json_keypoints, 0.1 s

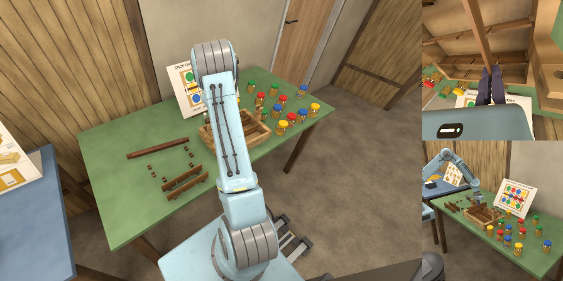R 522 -283 111, -2 -26 -96, 6 96 -26, 3. Base. Camera 4 140 752, 55 -38 -74, -57 -82 0
{"arm": {"points": [525.5, -251.2, 226.6, 521.8, -293.9, 113.9, 523.2, -271.8, 107.8]}, "base": [0.0, 0.0, 0.000]}

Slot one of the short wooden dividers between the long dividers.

{"arm": {"points": [528.7, -249.7, 216.2, 524.4, -292.4, 103.7, 525.3, -273.2, 98.1]}}
